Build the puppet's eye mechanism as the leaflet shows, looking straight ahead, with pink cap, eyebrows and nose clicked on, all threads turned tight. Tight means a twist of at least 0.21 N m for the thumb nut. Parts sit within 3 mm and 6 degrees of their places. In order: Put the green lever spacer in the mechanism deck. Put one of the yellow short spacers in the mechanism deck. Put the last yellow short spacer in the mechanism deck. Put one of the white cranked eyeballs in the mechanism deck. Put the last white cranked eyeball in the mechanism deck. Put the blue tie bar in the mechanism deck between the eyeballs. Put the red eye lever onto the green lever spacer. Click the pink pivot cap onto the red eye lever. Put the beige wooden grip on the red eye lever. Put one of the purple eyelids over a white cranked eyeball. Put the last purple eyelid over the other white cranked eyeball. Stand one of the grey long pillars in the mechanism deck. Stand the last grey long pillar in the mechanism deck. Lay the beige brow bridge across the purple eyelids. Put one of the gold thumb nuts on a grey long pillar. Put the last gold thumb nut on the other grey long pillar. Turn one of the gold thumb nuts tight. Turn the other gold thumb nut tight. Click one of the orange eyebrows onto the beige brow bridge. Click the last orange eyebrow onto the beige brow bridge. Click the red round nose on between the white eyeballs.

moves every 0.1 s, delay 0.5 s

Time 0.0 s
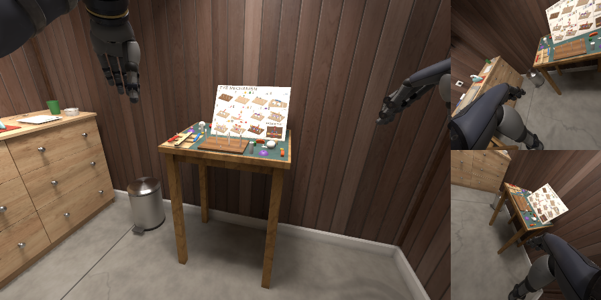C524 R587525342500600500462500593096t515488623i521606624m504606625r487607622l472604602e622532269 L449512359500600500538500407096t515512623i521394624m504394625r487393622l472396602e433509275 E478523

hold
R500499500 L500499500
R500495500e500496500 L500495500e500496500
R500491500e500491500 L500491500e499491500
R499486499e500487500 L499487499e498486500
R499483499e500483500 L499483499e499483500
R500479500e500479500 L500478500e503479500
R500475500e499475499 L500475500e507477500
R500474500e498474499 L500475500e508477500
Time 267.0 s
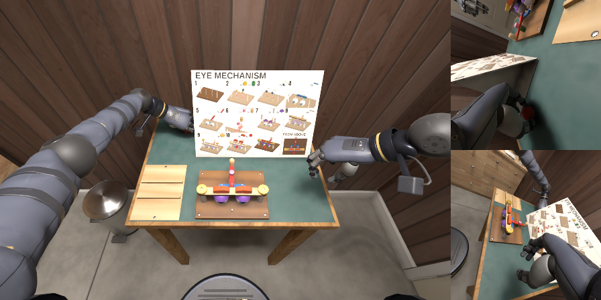C553 R559608315500600500415500552024t515528624i524566625m506566625r490540566l478539560e634553247 L460648393517589543407500536012t515473624i516435625m506456571r490460563l479461557e419581311 E500552

L492484451m500500497r499499497l500499498e450489470
L492487448
L492487448
L492488448m500499499r500499499l500499499
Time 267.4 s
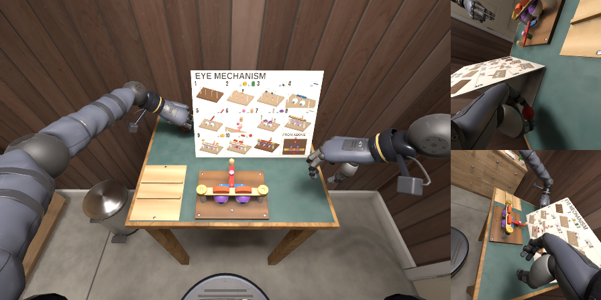C553 R559609315500600500415500552024t515528624i524566625m506566625r490540566l478539560e634553247 L459638389516589544407500536012t515472624i516435625m506456567r491460560l479461554e408577308 E500552

L495487449
L501487449499499500500e474484470
L508488449499497500500t502485496r500498499l500499500
L518488452500496500500
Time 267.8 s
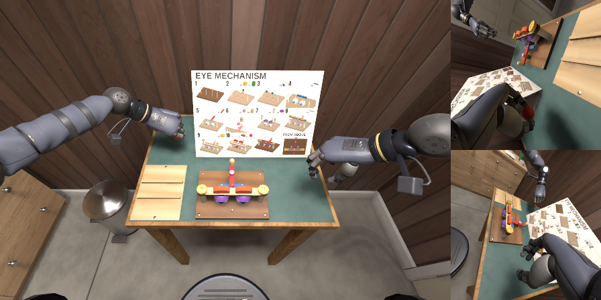C553 R559608315500600500415500552024t515528624i524566625m506566625r490540566l478539560e634553247 L455630366516588544407500536012t515472624i516435625m506456564r490459557l479460552e382572292 E500552

L528489456500495500500
L536491463499493500500
L542493468499492499500
L546493472499492499500
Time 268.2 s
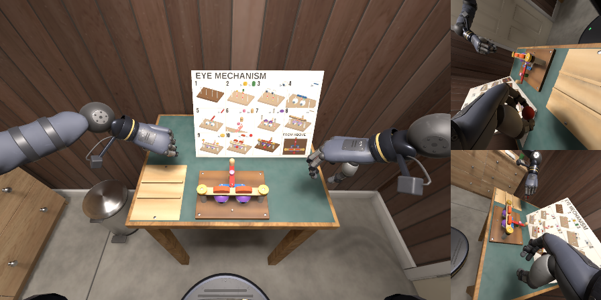C553 R559608315500600500415500552024t515528624i524566625m506566625r490540566l478539560e635553247 L454624344515589544406499533012t515472624i516435625m506455563r490458556l478459551e371566279 E500552

L547494474499492500500
L547494476500491500500
L547494476500491500500
L547496475500491500500
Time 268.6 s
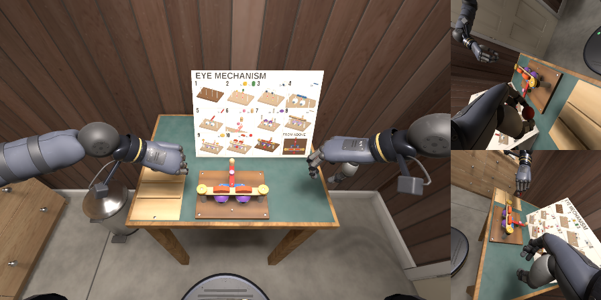C553 R559608315501600500415500552024t515528624i524566625m506566625r490540566l478539560e635553247 L466621329511589545403499525013t515473624i516435625m506455563r490457556l478458551e369564277 E500552

L543504477500491499500
L531523484501493499500
L518539491501496500500
L506544495e507524488
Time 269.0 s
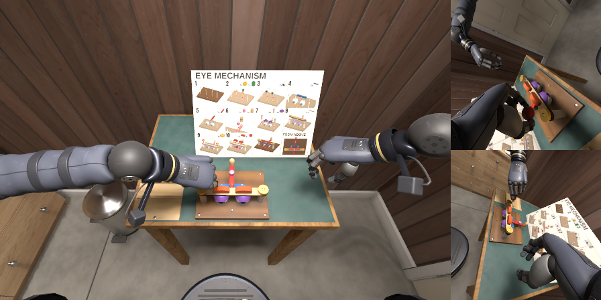C553 R559608315501600500415500552024t515528624i524566625m506566625r490540566l478539560e634553247 L486618317506589546401499514013t515473624i516435625m506455563r490457556l478458551e378572288 E500552

L500540498e499516487
L499531500
L500521500
L500510500
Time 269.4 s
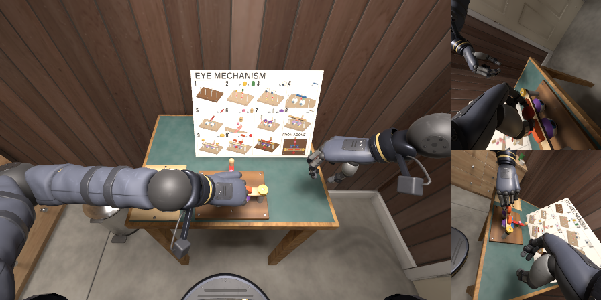C553 R559609315500600500415500552024t515528624i524566625m506566625r490540566l478539560e634553247 L501624309501589546400500503013t515473624i516435625m506455563r490457556l478458551e396586298 E500552

hold
hold
hold
L500500500
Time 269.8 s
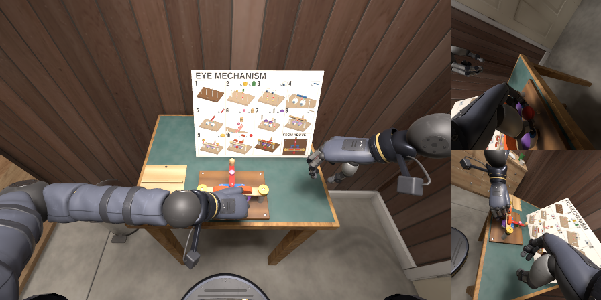C553 R559608315501600500415500552024t515528624i524566625m506566625r490540566l478539560e635553247 L502640308501588547400500502013t515473624i516435625m506455563r490457556l478458551e398595293 E500552

L500502501
L500504501
L500505501
L500505500
L500505499
L500505499
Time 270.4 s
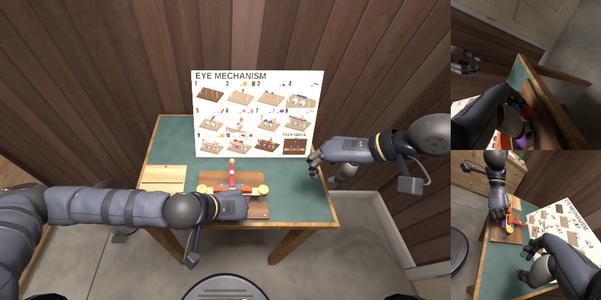C553 R559608315500600500415500552024t515528624i524566625m506566625r490540566l478539560e634553247 L502641308501588547400500502013t515473624i516435625m506455563r490457556l478458551e398596292 E500552

L499504500
Lt503484496
hold
hold
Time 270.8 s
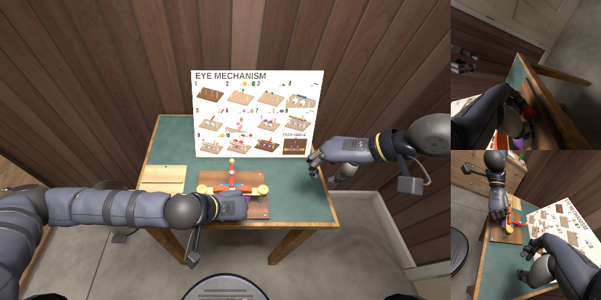C553 R559608315500600500415500552024t515528624i524566625m506566625r490540566l478539560e634553247 L502643308501588547400500502012t515473624i516435625m506455563r490457556l478458551e398596291 E500552

L500500499t502490497i501511497
Lt500497499i500503499
Lt499501500i500499500
Lt500502500i501498500
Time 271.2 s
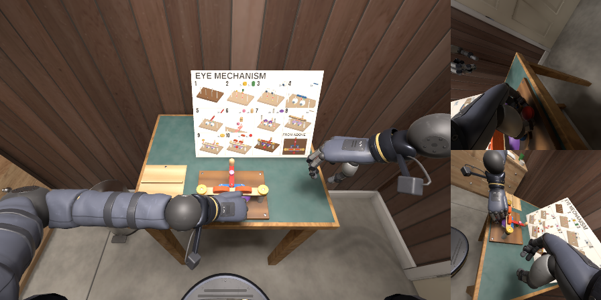C553 R559609315500600500415500552024t515528624i524566625m506566625r490540566l478539560e634553247 L502644308501588547400500502012t515472624i516434625m506455563r490457556l478458551e398597291 E500552

Lt500503500i501497500
Lt500504500i500496500m500500501
Lt500505500i499495500m500501505r500501502l500500503
Lm500502507r500502506l501502505
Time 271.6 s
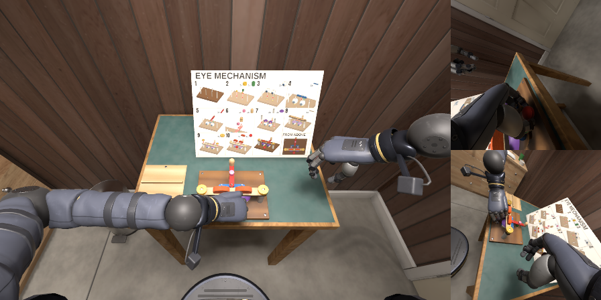C553 R559609315500600500415500552024t515528624i524566625m506566625r490540566l478539560e634553247 L502644308501588547400500502013t516473624i515434625m506455563r490457556l478458551e398597291 E500552

Lm500501507r500502504l500501503
Lm500500506r500502506l501502504
Lr500501505l501501504
Ll501501503
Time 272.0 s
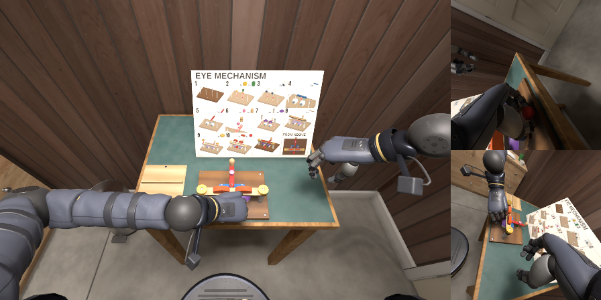C553 R559608315500600500415500552024t515528624i524566625m506566625r490540566l478539560e634553247 L502645308501588547400500502018t515476624i516430626m506455563r490457556l478458551e398597291 E500552

L499497500l500500502
L498485499m500500501r500500501
L497475499
L498482499
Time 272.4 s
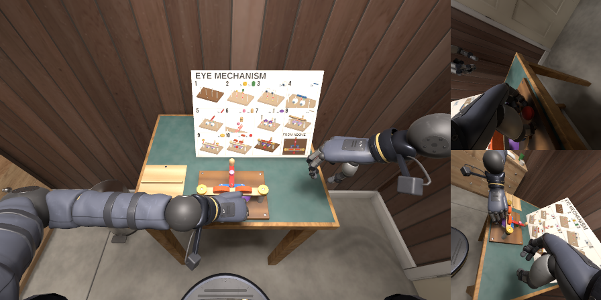C553 R559608315500600500415500552024t515528624i524566625m506566625r490540566l478539560e634553247 L502644308501588547400500502023t515479624i515426626m506457572r490459561l478460556e398597291 E500552

L499494499
hold
hold
Lt500496501i500506500
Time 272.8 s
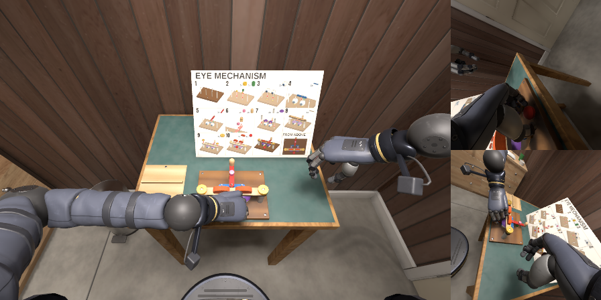C553 R559608315500600500415500552024t515528624i524566625m506566625r490540566l478539560e634553247 L502642308501588547400500502023t515480624i515426626m506457574r490460565l479461559e398596291 E500552

hold
Lt500496500i500506500
Lt500494500i500506500
Li500506500
Lt500495500i500506500
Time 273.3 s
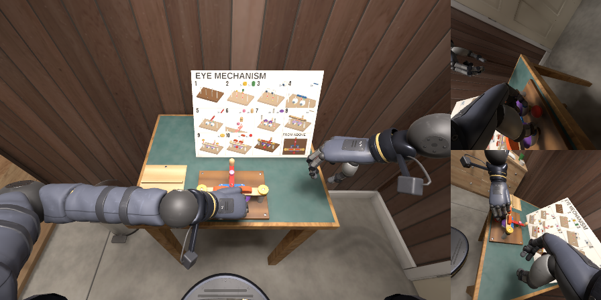C553 R559608315500600500415500552024t515528624i524566625m506566625r490540566l478539560e634553247 L501637308501588547400500502023t515480624i515426626m506457574r490460566l478461559e397594292 E500552

Lt499495500i500506500
Lt500495500i501506500
Lt500495500i501507500
Lt500495500i501507500
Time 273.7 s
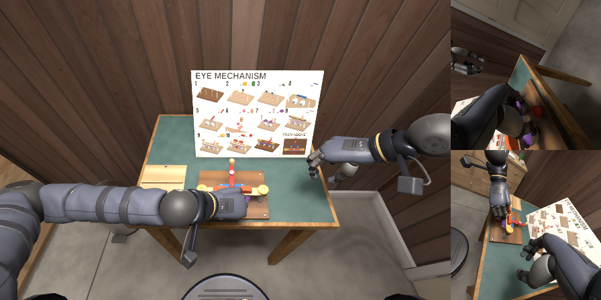C553 R559608315500600500415500552024t515528624i524566625m506566625r490540566l478539560e634553247 L501637308501588547400500502015t515475625i515433626m506457574r490460566l478461559e397594292 E500552

Lt500494500i501507500
L499501500t500494500
L499504500t500494499i500503499
L500506500i500504499
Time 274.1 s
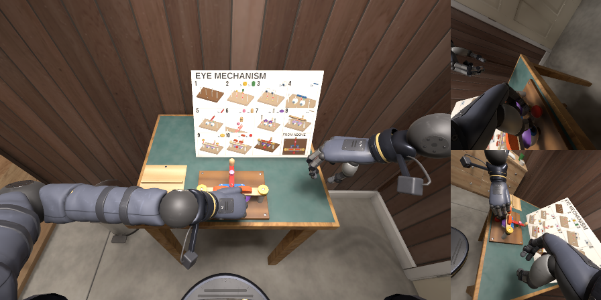C553 R559608315500600500415500552024t515528624i524566625m506566625r490540566l478539560e634553247 L501637308501588547400500502003t515467625i516441626m506457574r490460566l478461559e397594292 E500552

L500506500t500495498i500504499m500500498r500500498l500500498
Lm500500497
L499506500t501494498i501504498m500500497r500500497l501500497
L499507500m500500497
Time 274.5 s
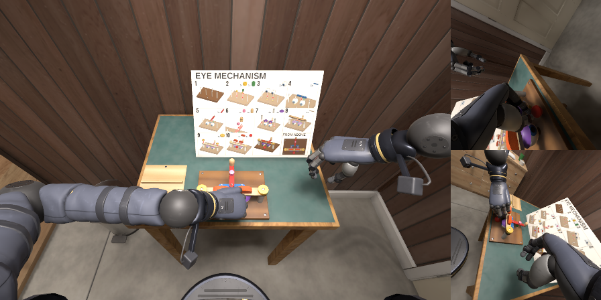C553 R559608315500600500415500552024t515528624i524566625m506566625r490540566l478539560e634553247 L501637308501588547400500502000t515462625i517449626m506457574r490460566l478461559e397594292 E500552

Lt500496499i500501500r500499498
Lm500499500r500499500l500500501
Lt500496499i500499500m500500502r500500501
L498507500t500495499i500501500
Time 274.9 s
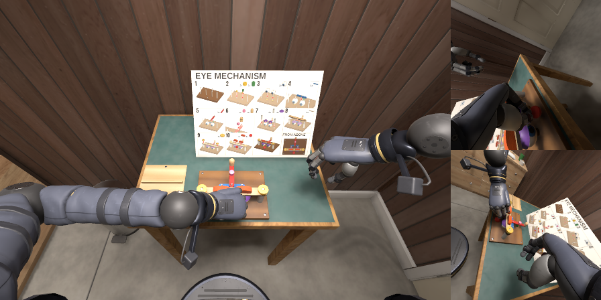C553 R559608315500600500415500552024t515528624i524566625m506566625r490540566l478539560e634553247 L501638308501588547400500502000t515461625i517450625m506457572r490460564l478461558e397595292 E500552

Lt500496499
Li500499500r500500501
Lt501494498i501504498m500500499r499500500
Lt501490497i502511496r500500499l500500499
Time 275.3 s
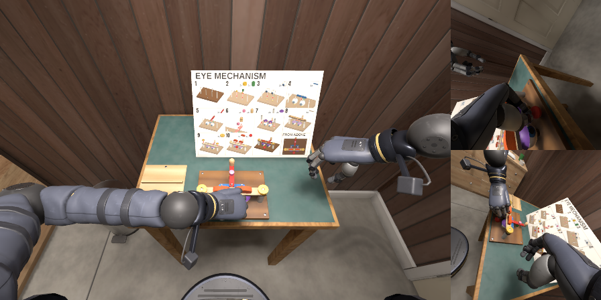C553 R559609315500600500415500552024t515528624i524566625m506566625r490540566l478539560e634553247 L502639308502588548400501502000t515462625i517451625m506457570r490459562l479461556e397595292 E500552

Lt502480492i504522490m500500497r500499498l500499498
Lt501490496i502514495m500500497r500500497l501499498
Lt501499499i501506498m500500497r500500497l501499498
Lm500500497r500500497l500499498
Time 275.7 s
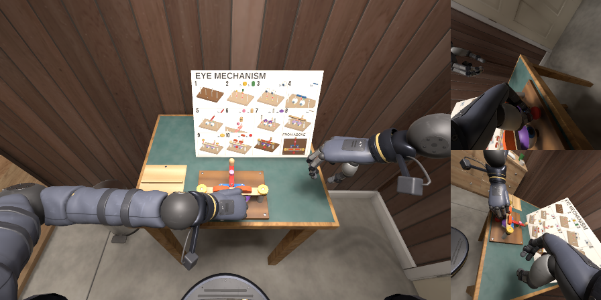C553 R559609315500600500415500552024t515528624i524566625m506566625r490540566l478539560e634553247 L502639308502588547400501502000t514460624i516447626m506457572r490460564l479461557e397595292 E500552

L496507501t501499499m500499498r500499498
L497509501m500499500r500499500
L497512501m500500501l500501500
L496515501l501501501
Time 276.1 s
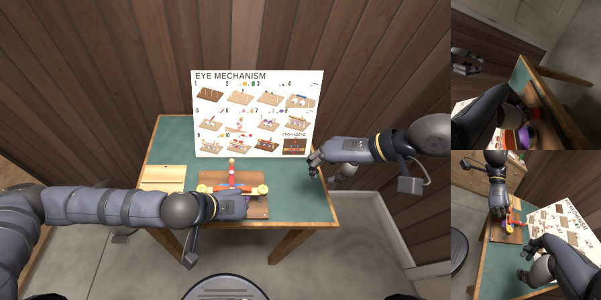C553 R559608315500600500415500552024t515528624i524566625m506566625r490540566l478539560e634553247 L502639308502588547400501503000t514457623i516447626m506457568r490459561l479460555e397595292 E500552

L495516501t501496499i502508498m500500501
Lt502485495i503518493
Lt504476490i506527487m500500499r500500499l500500499
Lt504474488i506530485m500500497r499499498l500499498
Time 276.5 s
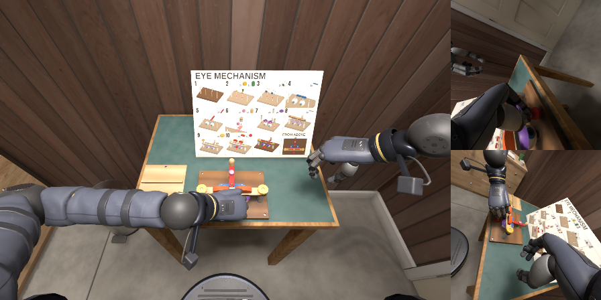C553 R559608315500600500415500552024t515528624i524566625m506566625r490540566l478539560e634553247 L502639308502588548400501503000t514458623i516446626m506456567r490458559l478459554e397596292 E500552

Lt504475488i504530484r499499497
L494513501m500500497l500499498
L494506501m500499498r500499498
L495496501m500499498l500499499
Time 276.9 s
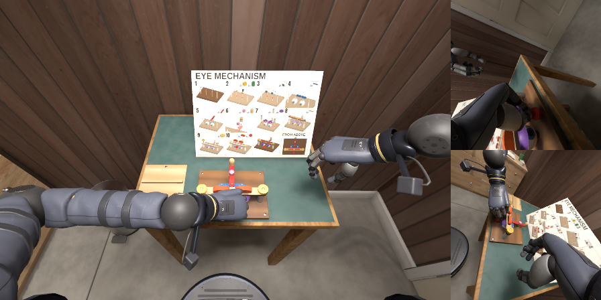C553 R559609315500600500415500552024t515528624i524566625m506566625r490540566l478539560e634554247 L502639309503587549400502503000t515457623i518448626m506456568r490458560l479460555e397596291 E500552

L495484501
L493473502498499501500r500500499l500500499
L482468503496496499500i505529485
L469470504493492498500
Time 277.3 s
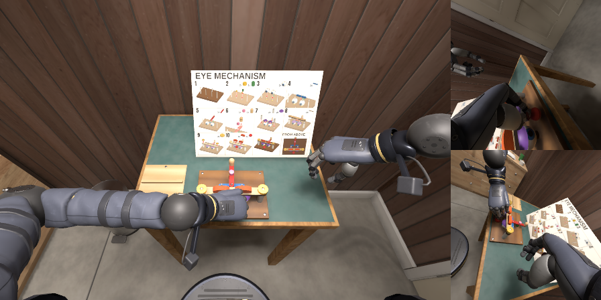C553 R559609315500600500415500552024t515528624i524566625m506566625r490540566l478539560e634553247 L502639308503588548400502503000t512455622i516447626m506456564r490457557l478459552e397596291 E500552

L458477506491490498500t506478489i505527486
L452483507491490498500t506486494i504519492m500499498r500499498l500499498
L451485508490489498500t504495497i502509496m500499497
L452485508490489497500t504501499i502502499m500499498l500499499
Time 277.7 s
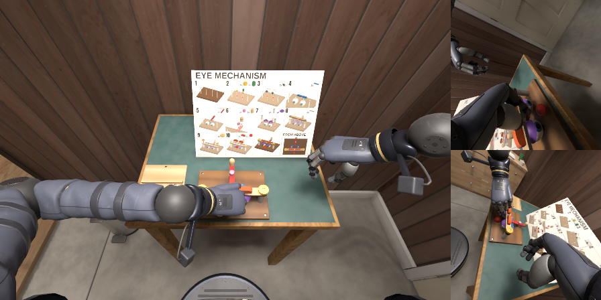C553 R559608315501600500415500552024t515528624i524566625m506566625r490540566l478539560e635553247 L500631308501589545400500501000t511455622i517449626m506455563r490457556l478458551e397592293 E500552

L452486508490489497500t503500499m500501502r500501502l501501502
L452487507490489498500m500502505r500502504l501502504
L451487507490489498500m500502505r500502504l501502504
L451486508490489497500m500501504r500501503l501501503
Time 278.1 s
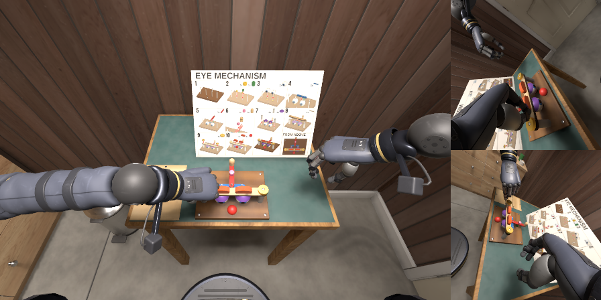C553 R559608315500600500415500552024t515528624i524566625m506566625r490540566l478539560e635553247 L481622310498594534401503486000t511456623i517449625m506454562r490457555l478458550e381581286 E500552

L451486508489489497500m500500503r500500502
L454487507490489498500
L461489506492491498500r500500501l500500501
L472492504494494499500
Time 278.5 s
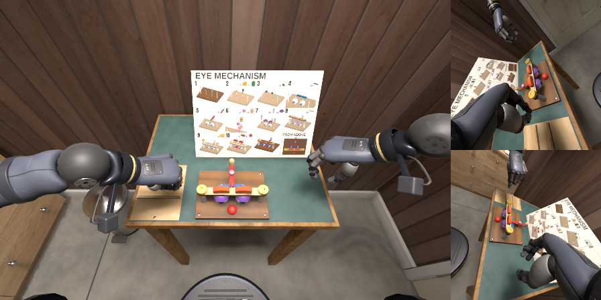C553 R559608315500600500415500552024t515528624i524566625m506566625r490540566l478539560e634553247 L457615314497599517405503468000t513459622i519448625m506456565r490458558l478459552e363563266 E500552

L486496502496497499500
L496499501
Li500502500
hold
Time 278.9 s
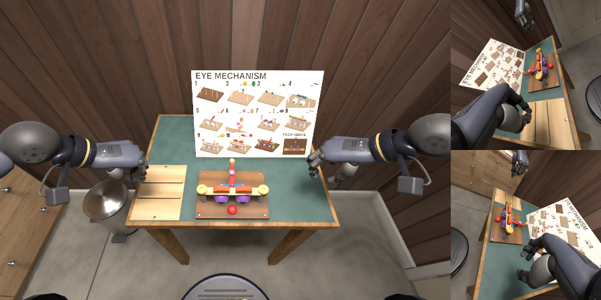C553 R559608315500600500415500552024t515528624i524566625m506566625r490540566l478539560e635553247 L438610317500600503412501453000t513459622i519448625m506456568r490458560l479460554e359554252 E500552

Li500503499
hold
hold
hold
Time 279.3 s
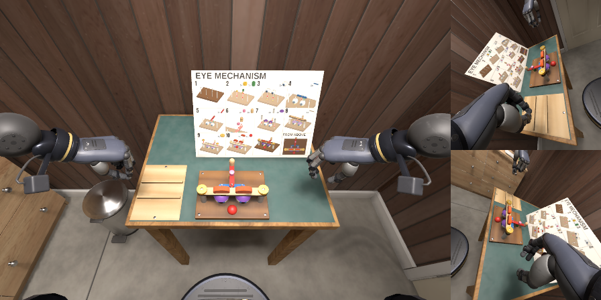C553 R559608315500600500415500552024t515528624i524566625m506566625r490540566l478539560e635553247 L434609317501600499413500451000t513459622i519448625m506456568r490458560l478460555e358553249 E500552

hold
hold
hold
hold
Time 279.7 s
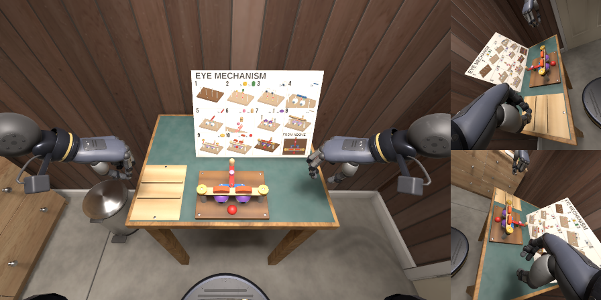C553 R559608315500600500415500552024t515528624i524566625m506566625r490540566l478539560e634553247 L434609317501600499413500451000t513459622i518448626m506456568r490458560l478460555e358553250 E500552

hold
hold
hold
hold
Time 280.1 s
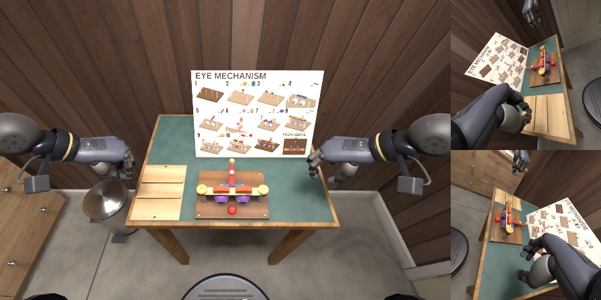C553 R559608315500600500415500552024t515528624i524566625m506566625r490540566l478539560e634553247 L434609317501600499413500451000t513459622i518448626m506456568r490458560l478460555e358553250 E500552

hold
hold
hold
hold
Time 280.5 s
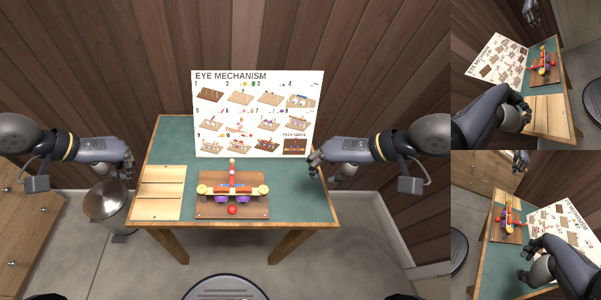C553 R559608315500600500415500552024t515528624i524566625m506566625r490540566l478539560e634553247 L434609317501600499413500451000t513459622i518448626m506456568r490458560l478460555e358553250 E500552

done
